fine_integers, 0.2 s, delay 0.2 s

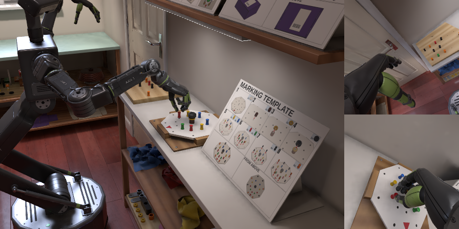R 524 -499 79, 7 -3 -100, 96 -27 8, 8, tips 15 35 125, 24 58 126, 6 59 126, -10 40 66, -21 39 60. L 287 174 343, 0 0 -100, -100 0 0, 96, tips 15 12 123, 21 -106 124, 4 -106 125, -13 -107 122, -28 -104 102. Base. Camera -25 -1737 685, 35 84 -42, 92 -38 0
52387,-49934,7943,24515,18539,584,802,1516,3512,12494,2359,5755,12567,634,5874,12569,-966,4000,6598,-2096,3882,5980,28726,17447,34321,-22217,22207,25,9600,1503,1197,12309,2111,-10564,12424,399,-10618,12530,-1255,-10691,12154,-2815,-10436,10223,0,0,0

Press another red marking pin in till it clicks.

52363,-49942,7884,24508,18531,587,0,1515,4256,12395,2375,5106,12495,634,5274,12569,-972,3989,6596,-2065,3885,5999,28730,17438,34320,-22215,22205,30,9600,1500,1194,12310,2112,-10562,12425,399,-10616,12531,-1257,-10692,12153,-2816,-10435,10223,-2,3,-2
